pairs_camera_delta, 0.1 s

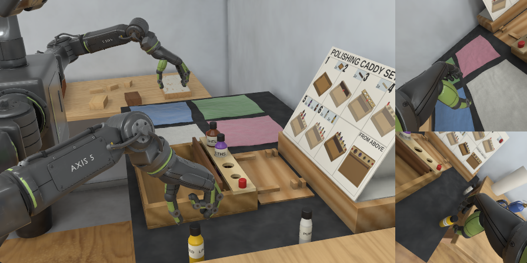R -10 158 780, 5 92 38, 92 -19 34, 38, tips 15 20 124, 23 73 125, 6 73 125, -10 41 66, -21 39 60. L -88 -168 1451, 4 92 38, -98 12 -18, 65, tips 15 -7 124, 21 -87 125, 4 -87 125, -13 -87 122, -28 -90 109. Base. Camera 591, -5 -92 -39

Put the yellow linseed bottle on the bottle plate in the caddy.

R: position x=+0 y=+3 z=+2 grip=+1 thumb thumb_x=+0 thumb_y=+0 thumb_z=+0 index index_x=+0 index_y=+1 index_z=+0 middle middle_x=+0 middle_y=+0 middle_z=+0 ring ring_x=+0 ring_y=+0 ring_z=-1 little little_x=+0 little_y=+0 little_z=+0 | L: position x=+0 y=+0 z=+0 grip=-1 thumb thumb_x=+0 thumb_y=+0 thumb_z=+0 index index_x=+0 index_y=+0 index_z=+0 middle middle_x=+0 middle_y=+0 middle_z=+0 ring ring_x=+0 ring_y=+0 ring_z=+0 little little_x=+0 little_y=+0 little_z=+0 | base forward=+0 left=+0 turn_left=+0.0
